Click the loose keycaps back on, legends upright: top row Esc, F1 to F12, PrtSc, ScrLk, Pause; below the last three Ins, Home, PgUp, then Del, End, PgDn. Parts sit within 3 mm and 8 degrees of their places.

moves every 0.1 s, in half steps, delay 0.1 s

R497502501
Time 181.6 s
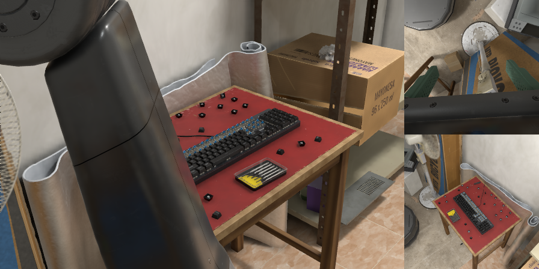C530 R394612343500600501404500473110e471512322

B500499502
B501495504
B503489506
B506483508
B510477510
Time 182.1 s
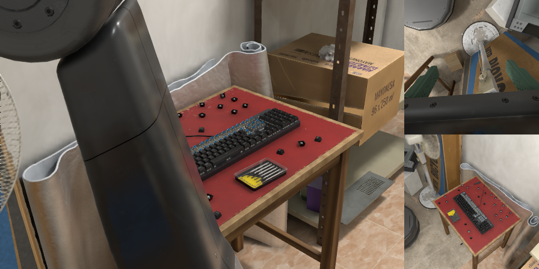C530 R395613344500600501404500472110e473512323

R502500501 B513471512
B516466513
B518461515
B520456518
B522452520
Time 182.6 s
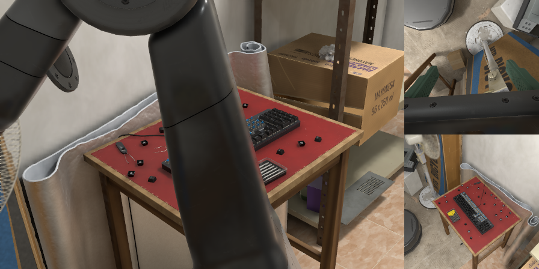C530 R408613350500600501406501467110e487511332

B524449522
B525445523
B526442525
B528439526
B529437527
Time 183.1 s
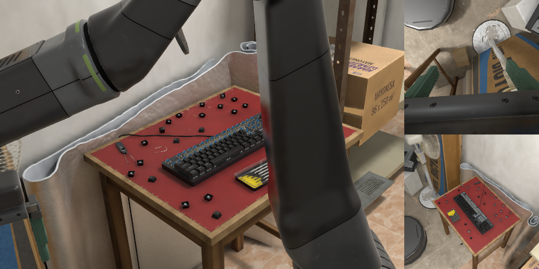C530 R431613364500600501409501458110e513511356

B530435528
B530433529
B531432529
B531432529
B531433529
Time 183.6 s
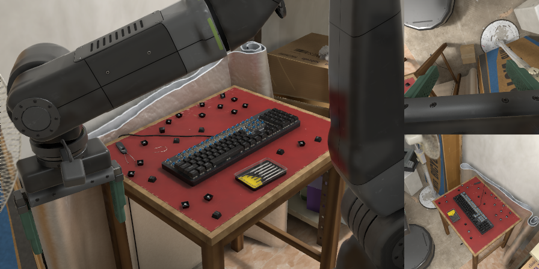C530 R454613382500600501414500449110e536511382

B530433529
B530434528
B530436527
B529438527
B527440526
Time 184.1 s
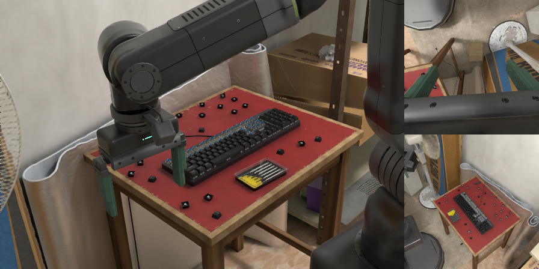C530 R475613402500600501420500440110e557511411

B525443525
B524446523
B523450521
B521454519
B518459518
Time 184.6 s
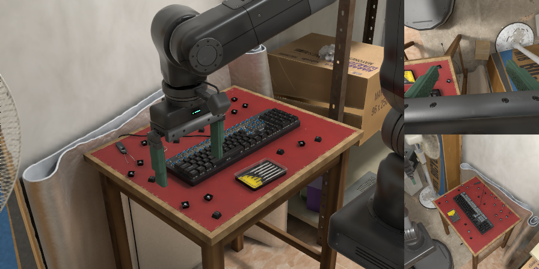C530 R490613420500600501425500433110e571511435

B516464516
B514469514
B512473511
B509479509
B506485506
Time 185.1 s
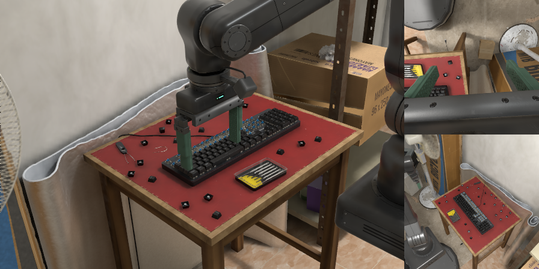C530 R498613430500600501429500430110e578511449

B504491504
hold
hold
hold
hold
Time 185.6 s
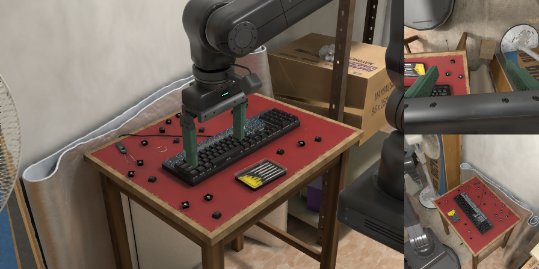C530 R499613431500600501429501429110e579511451

hold
R504502527498500499460
R504504555495500497460
R503508589493502496460
R504512610493502493500
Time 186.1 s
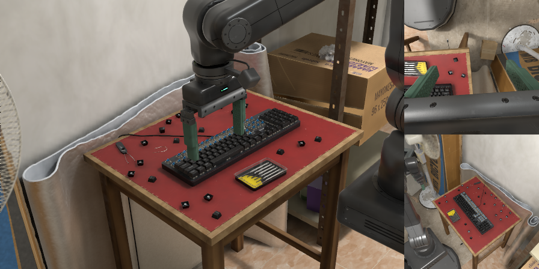C530 R500614442502600498429500430109e579511455

R506514621491500492460
R506514624491500492460
R506514624493502493460
R506512624493502493479
R506512624494500491500
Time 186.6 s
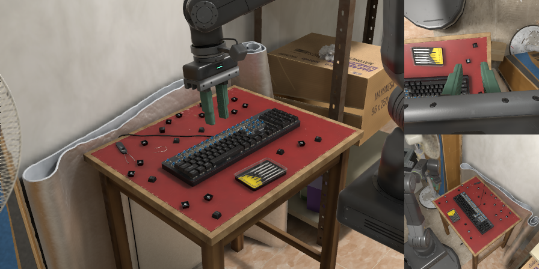C530 R501618474510599489428499430027e574512464

R506514624494500491500
R505514623493500493500
R505512623493502493500
R506512624494502491500
R507514623492500490500
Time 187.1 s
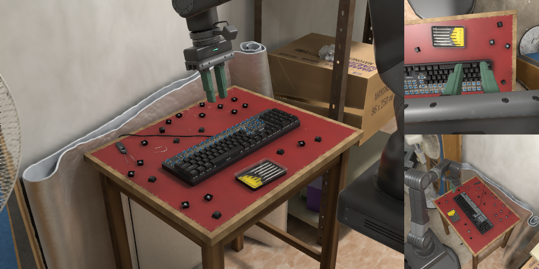C530 R502621504516597482427499431027e565516475

R507514623491500492500
R506514621493500493500
R506512621494500491500
R506512617494502491500
R506510595494502494500
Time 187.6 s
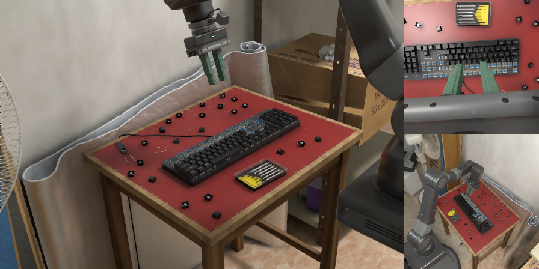C530 R503625540525593473427500432027e550530499

R506508567495500497500
R503502531
R502500508
R501498498
hold
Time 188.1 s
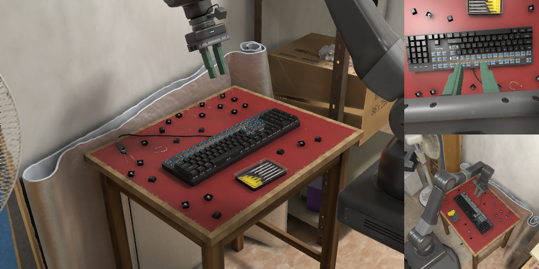C530 R504626549526592471427499432027e548534505

hold
hold
hold
R502498497
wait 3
R503502499
R503514499e500516500
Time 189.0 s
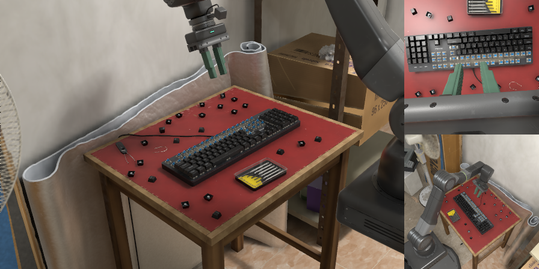C530 R504626549526592471427499432027e548534505

R501530498e500534500
R501544498e497546501
R501552498e496548502
R503550499e496546502
R503542499e497544501
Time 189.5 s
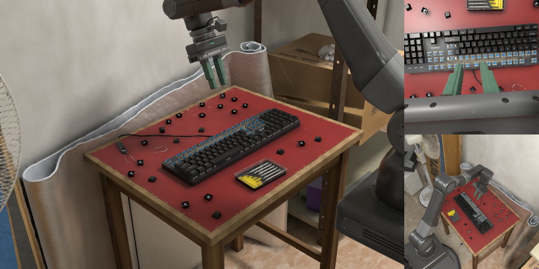C530 R504636549526592471427499432027e548543505

R503536499e500542500
R501540498e500544500
R500538500e500544500
R500526500e501536498
Re501518498
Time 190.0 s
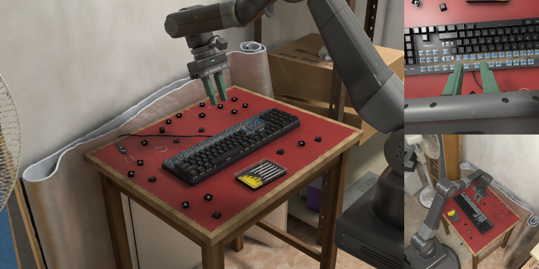C530 R504647549526592471427499432027e548554505

hold
R503498499
hold
hold
R494514508499488497500
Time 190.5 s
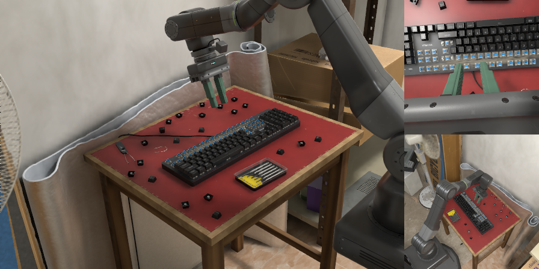C530 R504648549526592471427499432027e548556505

R486530522499474497500
R475550538497458493500
R468564551496446492500
R463574555496440492500
R466568554497442493500
